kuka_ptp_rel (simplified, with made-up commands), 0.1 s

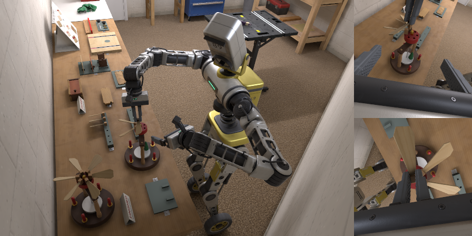R joints 99 6 -79 66 -78 92 -16, 488 59 292, -2 25 -97, 98 -18 -7, 11. L joints 47 84 -31 117 133 -57 137, 404 218 337, 32 -82 -47, -93 -36 0, 110. Torso joints 466. Base. Camera 636 944 1101, -26 -70 -67, -95 31 5

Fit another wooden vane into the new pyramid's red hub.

R: PTP_REL {A1 -0.41, A2 0.00, A3 -0.31, A4 0.65, A5 -0.28, A6 -0.54, A7 0.48}
R: GRIP(0.0)
L: PTP_REL {A1 -0.16, A2 0.25, A3 0.03, A4 0.02, A5 0.31, A6 0.10, A7 -0.30}
